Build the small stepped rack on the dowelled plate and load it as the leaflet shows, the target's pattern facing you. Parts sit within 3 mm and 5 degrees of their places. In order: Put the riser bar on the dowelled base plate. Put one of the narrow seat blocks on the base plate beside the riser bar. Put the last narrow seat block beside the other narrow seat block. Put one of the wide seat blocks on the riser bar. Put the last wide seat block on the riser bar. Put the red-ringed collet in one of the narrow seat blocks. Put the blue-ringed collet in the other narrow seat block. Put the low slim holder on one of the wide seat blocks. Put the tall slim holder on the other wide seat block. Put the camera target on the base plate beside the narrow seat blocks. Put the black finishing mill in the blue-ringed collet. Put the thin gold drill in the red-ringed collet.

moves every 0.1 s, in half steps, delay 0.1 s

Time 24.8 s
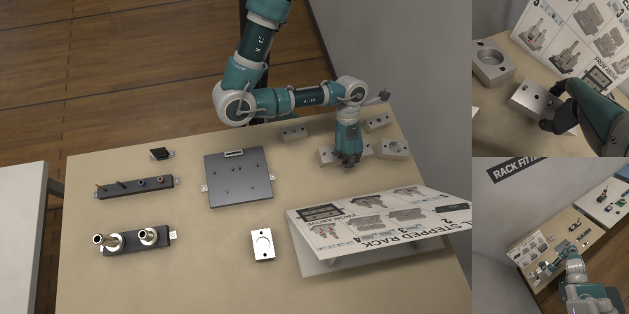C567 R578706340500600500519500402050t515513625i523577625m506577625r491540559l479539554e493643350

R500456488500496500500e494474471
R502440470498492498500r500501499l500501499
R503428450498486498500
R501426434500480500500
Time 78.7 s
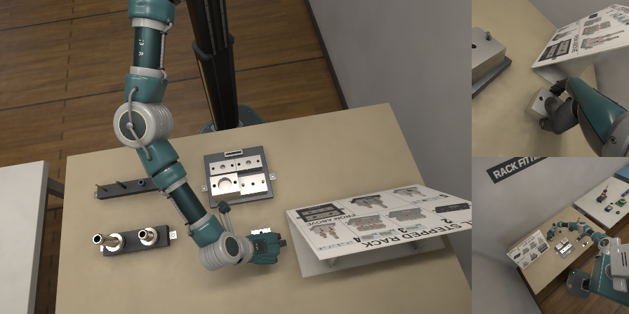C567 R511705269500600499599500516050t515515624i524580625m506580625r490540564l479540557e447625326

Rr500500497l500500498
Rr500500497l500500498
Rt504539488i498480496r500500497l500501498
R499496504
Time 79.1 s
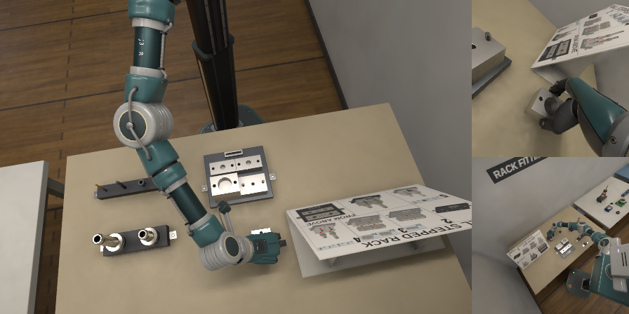C567 R511705269500600499599500516050t515515625i524580626m506580625r490540560l479540555e447625326

R499486504r500501497l500501498
R501472504500502500500
R502446502500506500500
R502426502500512500500t503539488r499501499l500501498e459464488
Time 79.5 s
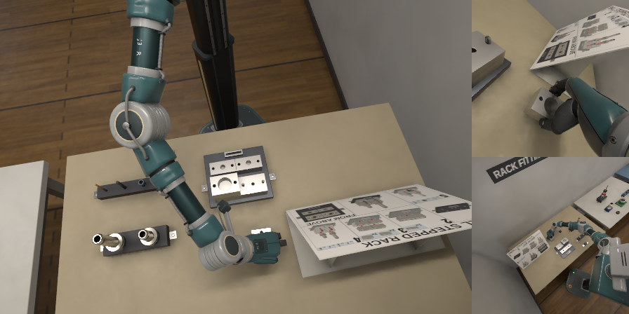C567 R511702269500600500599500516050t515515625i523580625m506580625r490541557l478541552e445625325

R503408505500522500500
R505402507500532500500
R509402509500536500500r500502499
R511408510500538500500
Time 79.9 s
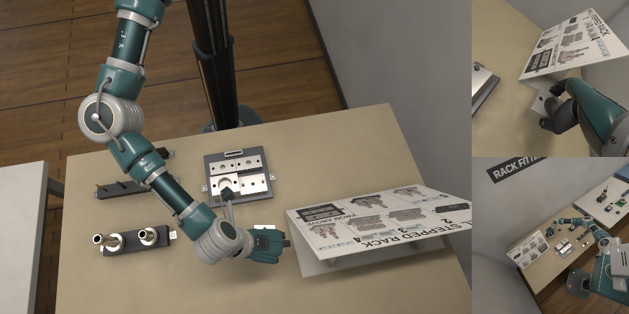C567 R512685270500600499600500499050t515515625i523580625m506580625r490542556l478542551e434616324

R512410512500540498500
R514412516500540498500
R517412521500540500500
R523414523500538500500
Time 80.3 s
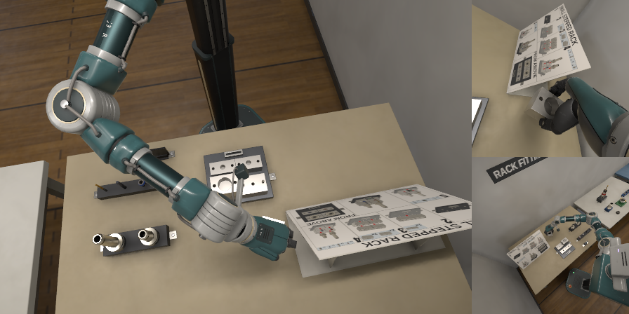C567 R514668272500600499596500472050t515515625i523580625m506580625r490543556l478542551e425607324

R526418530502538500500
R529422538502540500500
R531434551502540500500
R532448563500540500500
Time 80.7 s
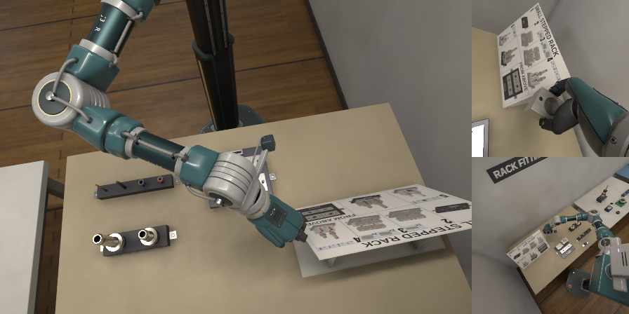C567 R519652278500600500585500447050t515515625i523580625m506580625r490543556l478542551e423602323

R524476574500538500500
R515500581500540500500e508510499
R499528579502540500500
R488540573500540500500
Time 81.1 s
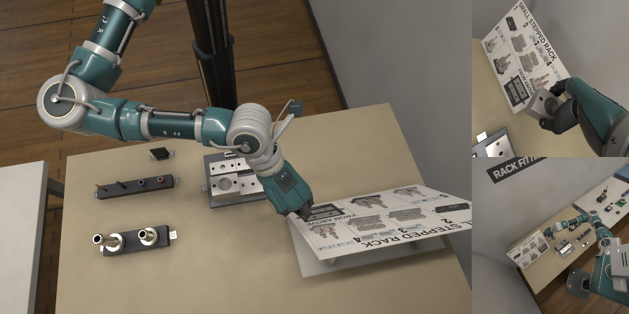C567 R523649292500600499567499426050t515515625i523580625m506580625r490543556l478542551e424603323

R473552563500538500500
R466556558500538500500
R461560549502538502500
R459562545502538502500
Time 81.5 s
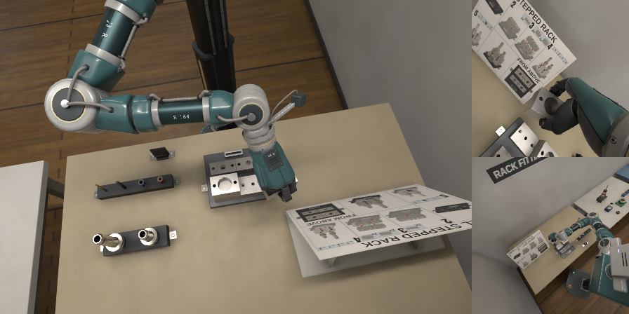C567 R518660304501600499545499411050t515515625i523580625m506580625r490543556l478542551e423608325

R456568540500538502500
R455572536500534500500
R462568527500524500500
R473560518500512500500
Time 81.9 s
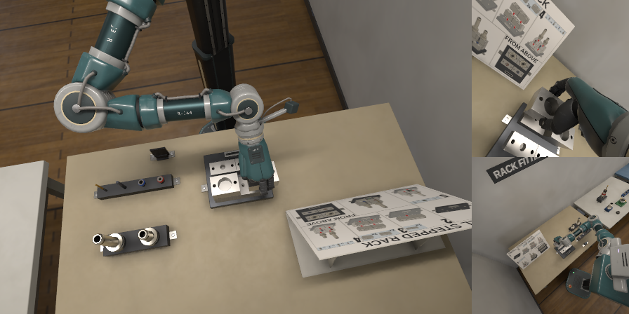C567 R509675311500600500521500402050t515515625i523580625m506580625r490543556l478542551e421615330

R486540510t502539488m500480494
R495520505e500498500
R502504502
hold
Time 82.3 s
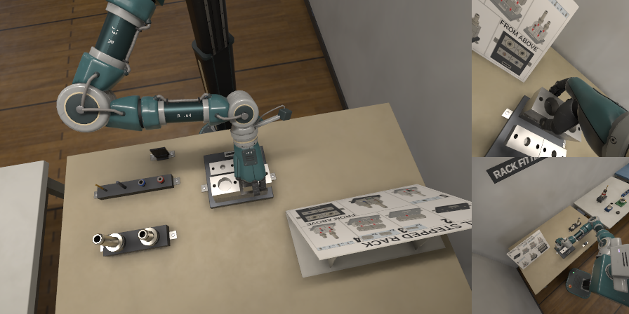C567 R506683313500600500519500402050t514515625i523580625m507580625r490543556l478542551e420617332

hold
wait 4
R498498502500502502500
R496500501
R492502501
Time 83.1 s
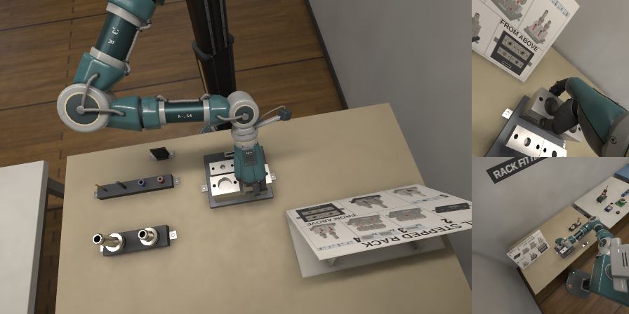C567 R506683313500600500518500402050t514515625i524580625m507580625r490543556l478542551e420617332

R492504501500502500500
R492504501
R498502502
R500504502
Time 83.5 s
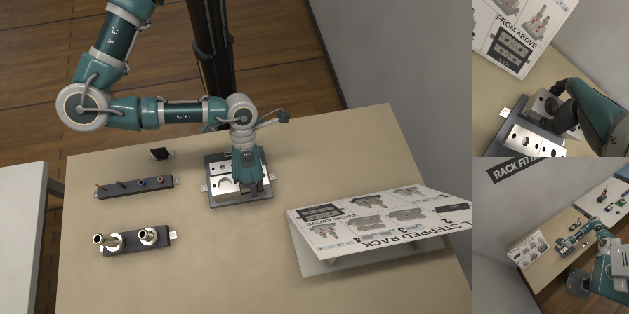C567 R505684312500600500517500401050t514515625i524580625m507580625r490543556l478542551e419617332

R501506504
R499506504
R499506504
R499506504t504539488
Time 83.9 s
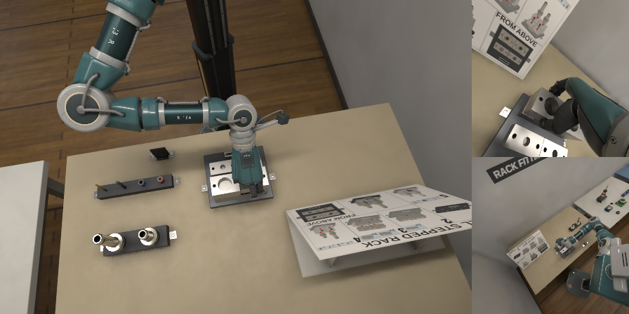C567 R504686312500600500517500401050t514515625i524580625m507580625r490543556l478542551e420618332

R499508504
R499508504
R499508504
R501506504
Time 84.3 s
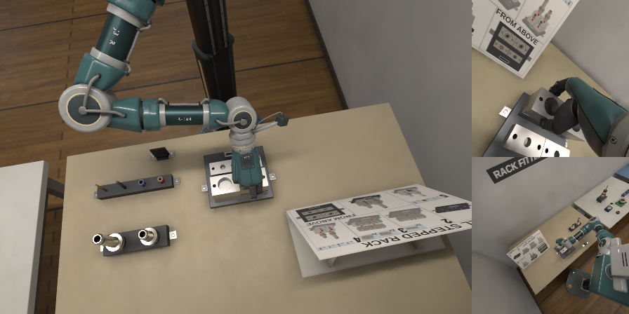C567 R504688312500600500517500401050t515515625i524580625m507580625r490543556l478542551e420618333

R499508504
R499508504
R499510504
R499512504
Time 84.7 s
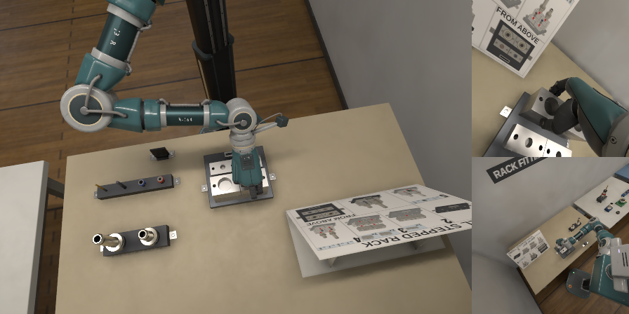C567 R505689312500600499517500401050t514515625i524580625m507580625r490543556l478542551e420619333

hold
hold
R499510504500500502500t502521496i499490499m499490498
R499508504t500501500i500500501m500500501
